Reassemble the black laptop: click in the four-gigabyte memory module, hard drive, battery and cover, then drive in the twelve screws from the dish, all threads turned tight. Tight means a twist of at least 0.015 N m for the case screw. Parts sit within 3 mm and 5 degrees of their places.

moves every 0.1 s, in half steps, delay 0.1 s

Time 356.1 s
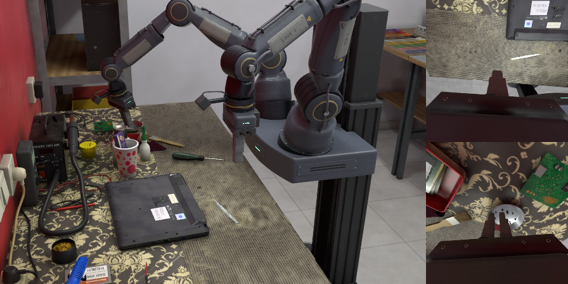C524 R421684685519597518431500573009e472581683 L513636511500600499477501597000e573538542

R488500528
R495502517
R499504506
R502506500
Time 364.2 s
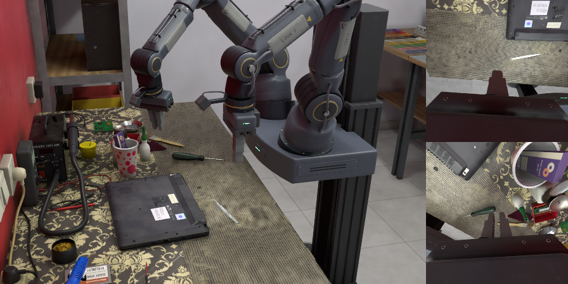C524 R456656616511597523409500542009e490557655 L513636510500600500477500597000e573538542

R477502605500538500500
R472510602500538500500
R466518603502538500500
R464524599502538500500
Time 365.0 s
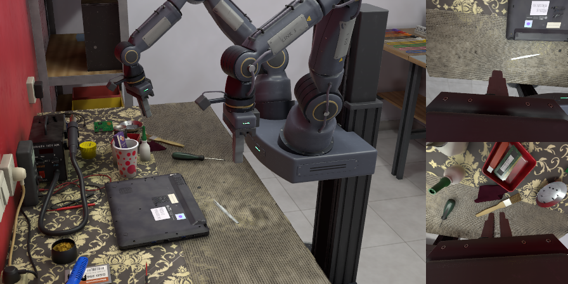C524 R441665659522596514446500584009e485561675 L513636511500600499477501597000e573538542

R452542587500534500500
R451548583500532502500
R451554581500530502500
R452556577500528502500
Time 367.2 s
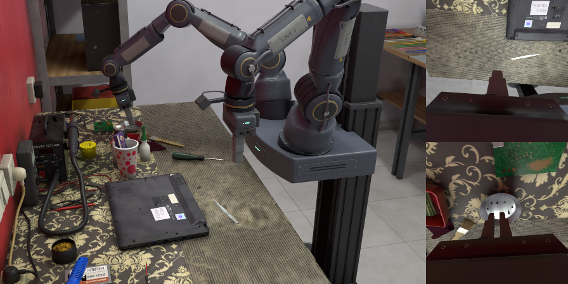C524 R424685690525597506477500597009e473582686 L513636511500600499477501597000e573538542

R506496534
R505496528
R505502517
R501506506
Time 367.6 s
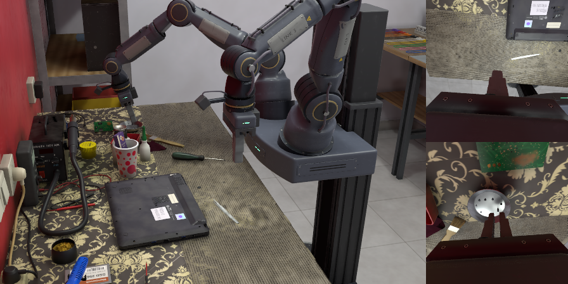C524 R425685695525597506477500597009e473582689 L513636511500600499477501597000e573538542

R500506500
R502506500
R502506500
R502504500
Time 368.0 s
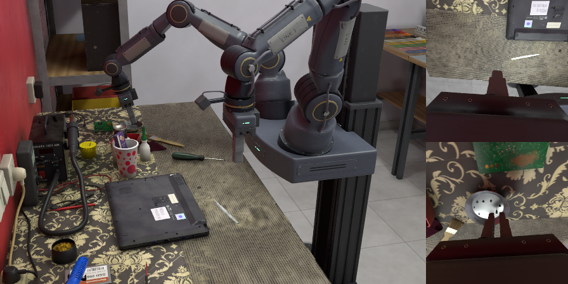C524 R425686695525597506477500597009e473583689 L513636511500600499477501597000e573538542

hold
hold
R502498500500500500490
hold
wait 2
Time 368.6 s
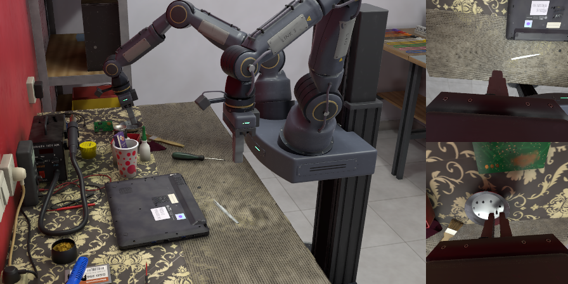C524 R425687695525597506477500597003e473583689 L513636511500600499477501597000e573538542

hold
hold
R502488502
R505476495
R513468469500494500500
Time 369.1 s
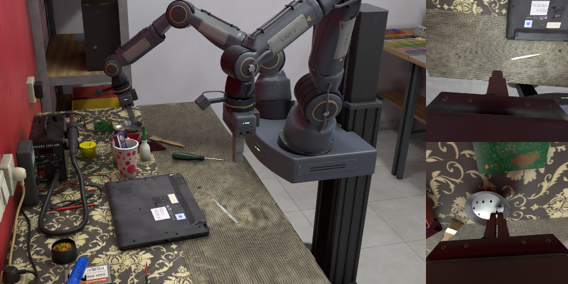C524 R425685696525597506477500597003e473581689 L513636511500600499477501597000e573538542

R525470441500486500500
R538472421500478500500
R546474411500472500500
R552474410500470500500
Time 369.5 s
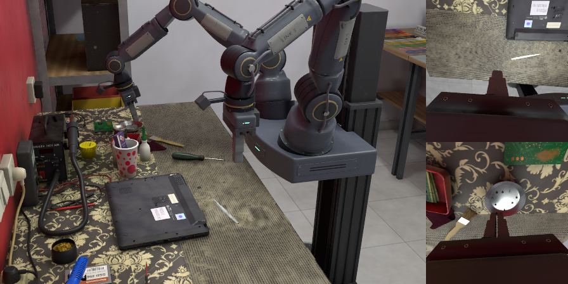C524 R431679682524597509465500594003e477571682 L513636511500600499477501597000e573538542

R552474412500472500500
R552474412500472500500
R553474414500472498500
R553474414500470498500
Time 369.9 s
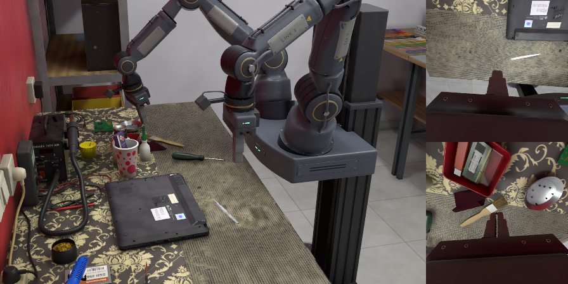C524 R440675665522597514448499585003e482564676 L513636511500600499477501597000e573538542

R553476414500470500500
R550476411500472500500
R546478411500472500500
R540480408498470500500
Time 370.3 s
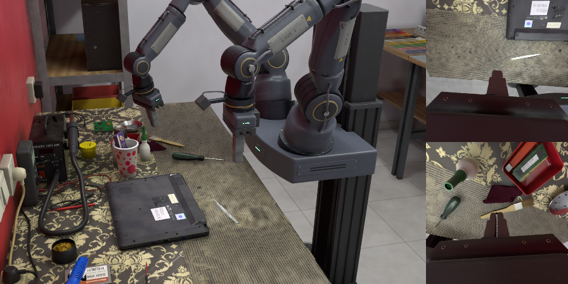C524 R451669646518597519430499572003e487558667 L513636511500600499477501597000e573538542

R537482405498470498500
R528486402500470498500e500508451
R520490399500468500500e495516446
R508494399500468500500
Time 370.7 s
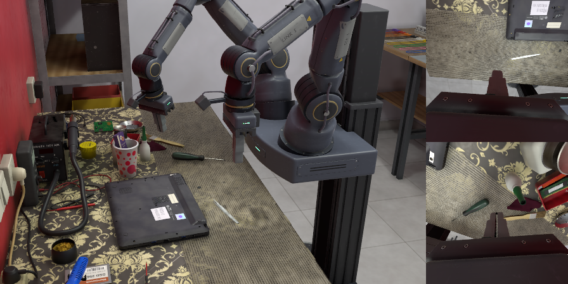C524 R459665622514596523414500551003e488559654 L513636511500600499477501597000e573538542

R497500399498470500500
R483506397498470500500
R472510403500472500500
R461516409500474500500
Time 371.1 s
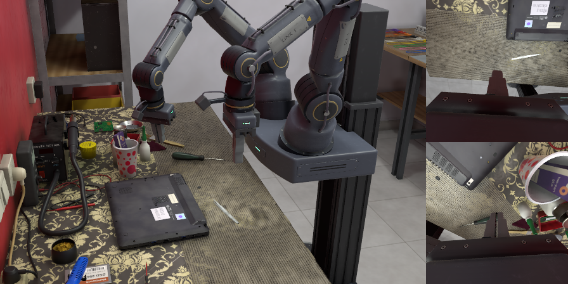C524 R457666600508596525405500530003e486567639 L513636510500600499477501597000e573538542

R451524413498476500500
R447538424498480502500
R449552437498484502500
R468562465498490502500
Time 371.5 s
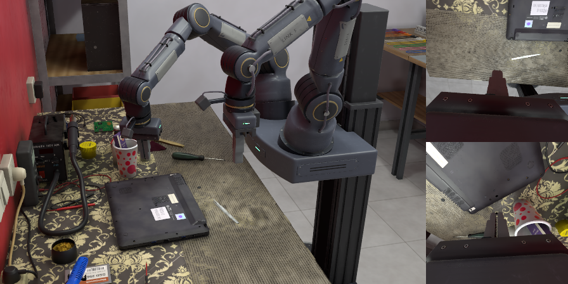C524 R446673582504596526401501514003e483586625 L513636510500600499477501597000e573538542

R486562488
R496544501
R501524504
R500512502
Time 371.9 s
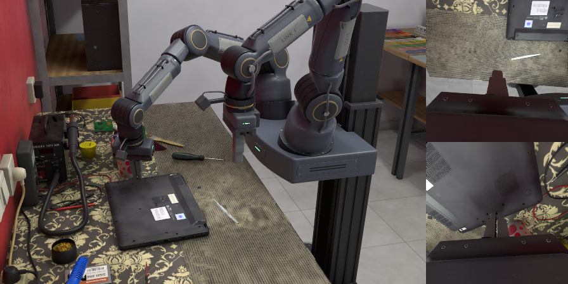C524 R443684578503597526401500511003e482593622 L513636510500600499477501597000e573538542

R500510502
hold
hold
R502500502500500500510
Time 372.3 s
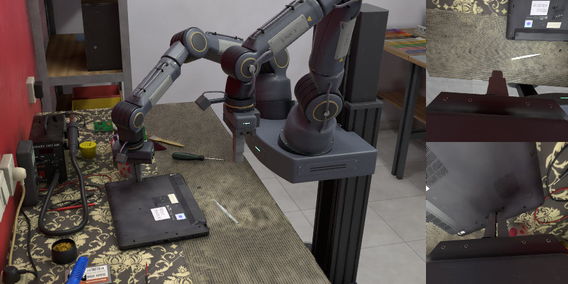C524 R443685578503597526401500511003e482594621 L513636510500600499477501597000e573538542

R502500502500500500507
hold
hold
hold
hold
